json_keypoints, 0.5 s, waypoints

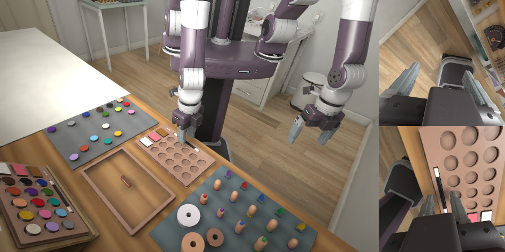R 388 -150 774, -1 0 -100, 71 -71 0, 35. L 430 238 825, 0 0 -100, 0 -100 0, 94. Base. Camera 901 -189 1265, -76 7 -65, 2 100 8
{"right": {"points": [389.0, -149.7, 893.7, 368.7, -130.4, 773.9, 407.6, -169.1, 773.6]}, "left": {"points": [429.9, 237.8, 944.8, 429.6, 180.7, 824.8, 429.6, 294.7, 824.7]}, "base": [0.0, 0.0, 0.000]}

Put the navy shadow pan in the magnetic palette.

{"right": {"points": [335.3, -323.1, 934.4, 322.9, -298.1, 814.6, 346.6, -347.6, 814.3]}, "left": {"points": [429.6, 237.3, 945.0, 429.5, 180.3, 825.0, 429.5, 294.3, 825.0]}}
